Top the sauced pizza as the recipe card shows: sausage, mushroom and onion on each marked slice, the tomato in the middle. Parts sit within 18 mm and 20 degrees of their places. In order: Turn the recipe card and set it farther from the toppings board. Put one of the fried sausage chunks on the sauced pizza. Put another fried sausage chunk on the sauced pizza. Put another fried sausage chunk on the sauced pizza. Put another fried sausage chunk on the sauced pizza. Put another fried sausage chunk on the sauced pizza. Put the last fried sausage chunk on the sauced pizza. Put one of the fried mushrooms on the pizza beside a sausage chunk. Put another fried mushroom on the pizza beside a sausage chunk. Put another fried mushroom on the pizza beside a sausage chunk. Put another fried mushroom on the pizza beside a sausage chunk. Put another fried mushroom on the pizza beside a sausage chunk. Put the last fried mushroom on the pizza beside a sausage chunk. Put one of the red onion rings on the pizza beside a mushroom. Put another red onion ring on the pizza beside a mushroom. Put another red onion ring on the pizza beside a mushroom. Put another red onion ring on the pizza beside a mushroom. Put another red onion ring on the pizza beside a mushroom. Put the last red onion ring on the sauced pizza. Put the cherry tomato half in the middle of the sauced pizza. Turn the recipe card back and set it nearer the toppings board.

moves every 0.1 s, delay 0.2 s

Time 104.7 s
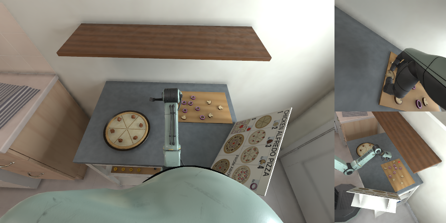C553 R503677394500600500519500598012t523534629i524576630m508553580r487550571e505657287 E526554

R451500482499493500500
R451500483500493501500
R451501483499493501500t501503498i500498500
R453502483499493501500
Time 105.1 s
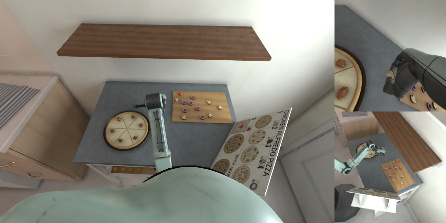C553 R481677386501600500508500600012t523534629i524576630m508553580r487550571e499659281 E526554

R456505484500493501500
R463510486500494501500
R471514490500496501500
R484518494
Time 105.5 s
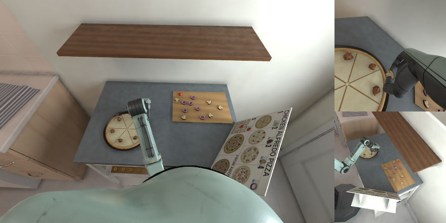C553 R461678379500600500498500600012t524535628i523577631m508553580r487550571e494659278 E526554

R494519498500499501500
R499516500
R500510500t499501499
R501506500500500500500t500501500i500499500
